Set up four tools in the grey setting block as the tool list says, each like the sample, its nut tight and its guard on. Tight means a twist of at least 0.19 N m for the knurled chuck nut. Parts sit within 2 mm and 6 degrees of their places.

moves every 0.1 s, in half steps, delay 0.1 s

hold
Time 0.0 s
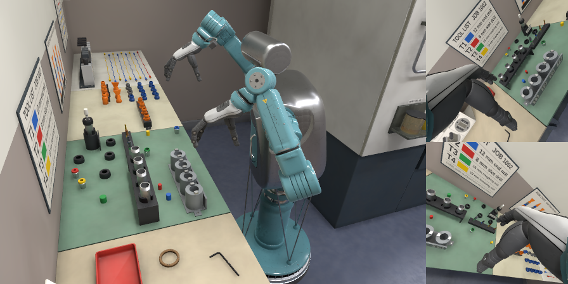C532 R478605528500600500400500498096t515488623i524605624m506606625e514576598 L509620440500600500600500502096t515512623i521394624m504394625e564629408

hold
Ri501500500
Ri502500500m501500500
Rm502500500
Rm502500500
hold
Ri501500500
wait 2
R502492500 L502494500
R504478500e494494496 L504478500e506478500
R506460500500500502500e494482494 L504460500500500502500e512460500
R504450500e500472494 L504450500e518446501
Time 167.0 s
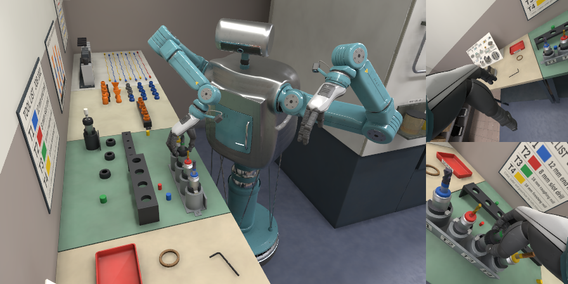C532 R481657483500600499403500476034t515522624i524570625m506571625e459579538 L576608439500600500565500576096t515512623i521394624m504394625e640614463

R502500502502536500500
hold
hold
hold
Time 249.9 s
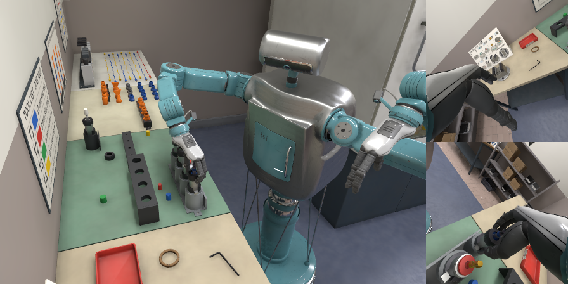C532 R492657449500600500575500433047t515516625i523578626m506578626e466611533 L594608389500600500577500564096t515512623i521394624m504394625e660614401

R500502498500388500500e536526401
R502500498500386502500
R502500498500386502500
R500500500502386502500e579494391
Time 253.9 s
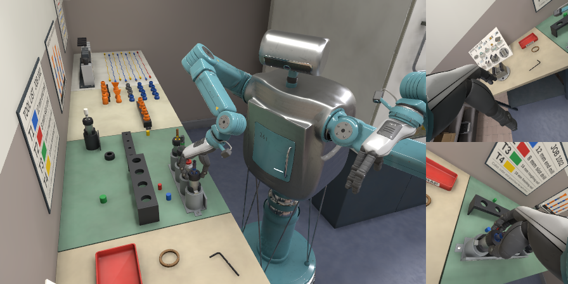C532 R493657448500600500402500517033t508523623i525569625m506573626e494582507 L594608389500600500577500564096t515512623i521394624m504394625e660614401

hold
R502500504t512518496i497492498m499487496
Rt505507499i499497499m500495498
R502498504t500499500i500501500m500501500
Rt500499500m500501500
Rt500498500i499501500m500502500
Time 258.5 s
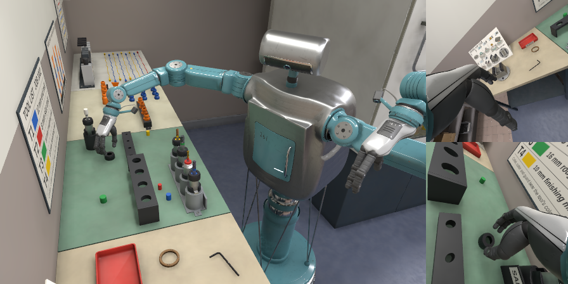C532 R402679515500600500459500409049t515515624i523579625m506579625e466618578 L594608389500600500577500564096t515512623i521394624m504394625e660614401

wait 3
R500510500
R500520500
R500530500e498504494
R498532500t500503500i500497500m500498500
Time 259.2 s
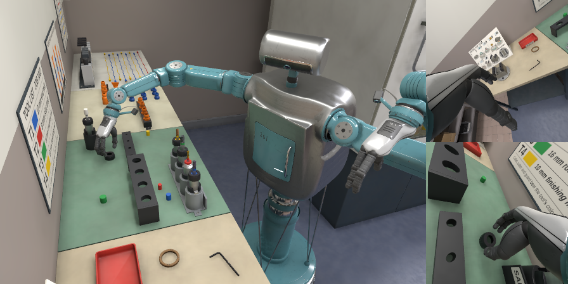C532 R402682515500600500459500409049t515515624i523579625m506579625e466619577 L594608389500600500577500564096t515512623i521394624m504394625e660614401

R498526500t500505500i500495500m500496500
R500518500m500496500
Rt500504500i500495500m500496500
Ri500499500m500499500
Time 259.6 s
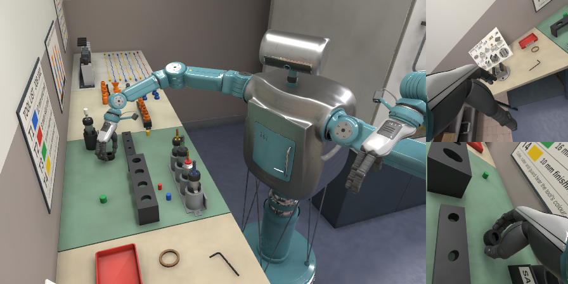C532 R401686515500600500459501409041t515519624i523575625m506575625e466621576 L594608389500600500577500564096t515512623i521394624m504394625e660614401

Rt500507499i500497500m500497500
Rt501513498i500494499m500495499
Rt501515496i500492498m500493498
Rt501514497
Rt501516497i499491499m500491498
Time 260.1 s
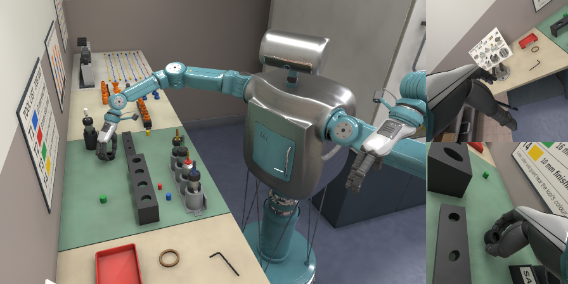C532 R401686515500600500459500409035t515523624i524572625m506573625e466621576 L594608389500600500577500564096t515512623i521394624m504394625e660614401

Rt501516497i499491499
hold
Rt501517496
R500494500t502518496i498491498
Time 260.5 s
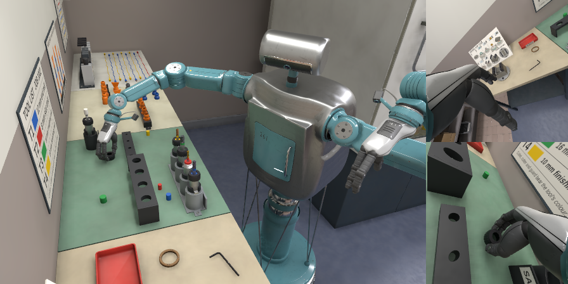C532 R401686515500600500459500409034t515523624i524572625m507573625e466621576 L594608389500600500577500564096t515512623i521394624m504394625e660614401

R502484500500498500500t502518495m499491497
R512466493500492500500
R531450483500484500500
R547438472500476500500
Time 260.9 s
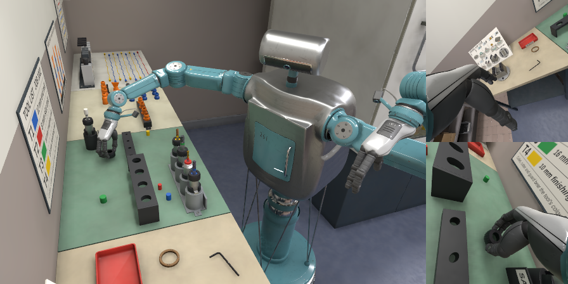C532 R404680513500600500465500406034t516523624i523572625m506572625e466618578 L594608389500600500577500564096t515512623i521394624m504394625e660614401

R564436465500468500500
R572438459500462500500
R574444457500460500500e502474500
R576448457500460498500
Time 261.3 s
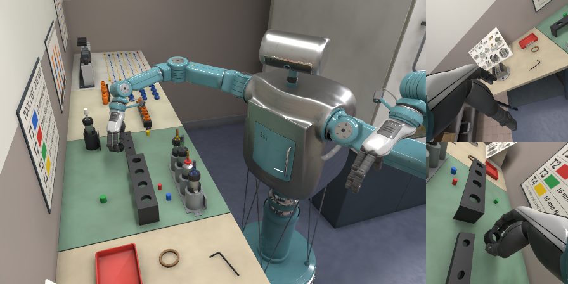C532 R418667505499600500490500401034t516523624i523572625m506572625e467613580 L594608389500600500577500564096t515512623i521394624m504394625e660614401

R576450457500460498500
R576452457500460498500
R576454457500460498500
R576456455500462500500
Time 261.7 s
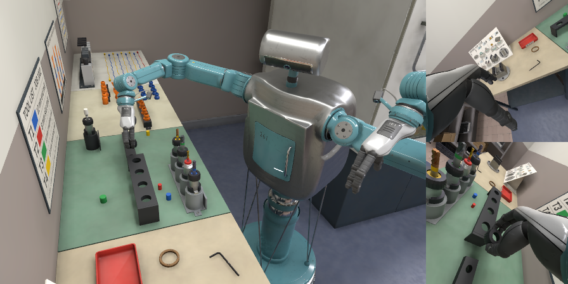C532 R434657496500600500519500402034t516523624i523572625m506572625e467610578 L594608389500600500577500564096t515512623i521394624m504394625e660614401

R574458455500462500500t500518496i499490498e495476472
R574460457500460498500
R574460457500460498500
R576462457500462498500
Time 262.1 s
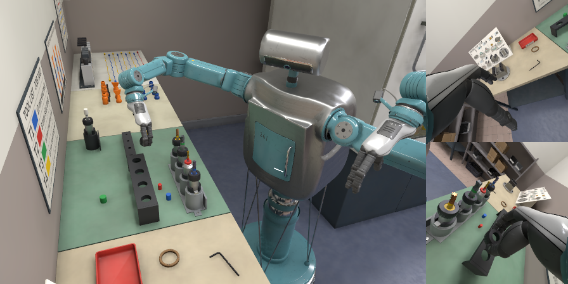C532 R450649487500600500546500411034t515523624i523572625m506572625e466606571 L594608389500600500577500564096t515512623i521394624m504394625e660614401

R576464457500462500500
R574466457500460500500e496482452
R574466457500460500500e500478446
R574468457500462498500e500480442
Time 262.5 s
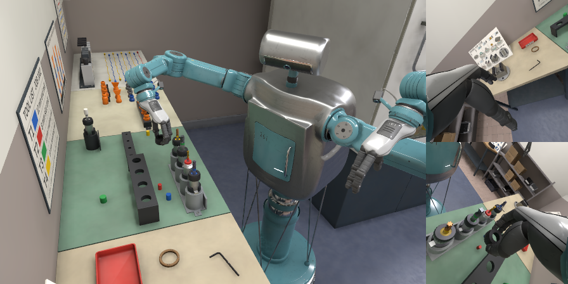C532 R466641478499600500569501428034t515523624i523572625m506572625e465602561 L594608389500600500577500564096t515512623i521394624m504394625e660614401

R576470457500462498500e503484438
R572478459500462498500e506484440
R566484463500466500500
R553494470500472500500
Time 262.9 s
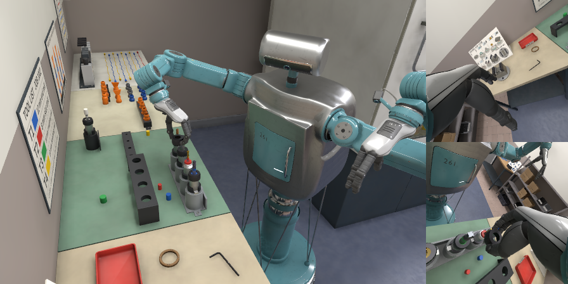C532 R481636469500600501586501449034t515523624i523572625m506572625e466598548 L594608389500600500577500564096t515512623i521394624m504394625e660614401

R537510478498480498500
R521518487498490498500
R508516496500496500500
R502508500
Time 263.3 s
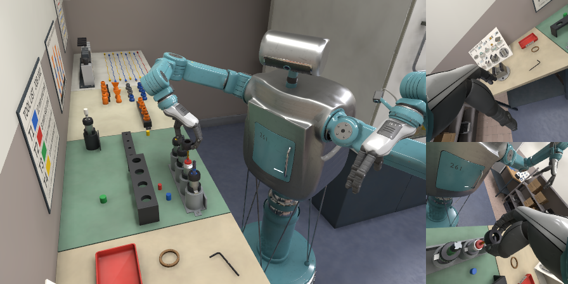C532 R486639466500600500590500457034t515523624i523572625m506572625e466600543 L594608389500600500577500564096t515512623i521394624m504394625e660614401

hold
hold
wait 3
R500510500
R500520500
